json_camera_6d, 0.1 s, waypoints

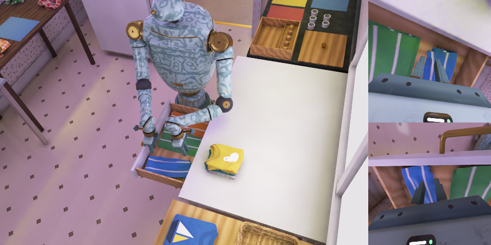R -178 149 1823, 7 73 68, 21 -67 71, 25. L 8 163 1785, 32 74 59, -27 67 -69, 25. Base. Camera 2279, -11 -61 -79
{"right": {"position": [-0.178, 0.149, 1.823], "rotation": [-0.974, -0.093, 0.206, 0.214, -0.673, 0.708], "gripper": 0.025}, "left": {"position": [0.008, 0.163, 1.785], "rotation": [0.908, -0.062, -0.415, -0.272, 0.667, -0.694], "gripper": 0.025}, "base": [0.000, 0.000, 0.000]}

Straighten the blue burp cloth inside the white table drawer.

{"right": {"position": [-0.176, 0.158, 1.833], "rotation": [-0.973, -0.096, 0.208, 0.218, -0.675, 0.705], "gripper": 0.025}, "left": {"position": [0.007, 0.172, 1.794], "rotation": [0.909, -0.060, -0.413, -0.273, 0.663, -0.697], "gripper": 0.025}, "base": [-0.001, 0.000, 0.001]}
